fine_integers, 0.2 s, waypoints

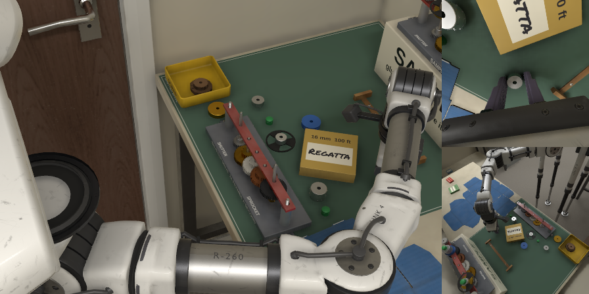R 815 76 14, 0 -1 -100, 65 76 -1, 32. Base. Camera 246 -487 908, 27 62 -74, 92 -39 1
81534,7635,1388,10892,29392,-148,3156,0,0,0

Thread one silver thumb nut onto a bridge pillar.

81534,7641,1393,10891,29396,-146,1544,-1,-2,0
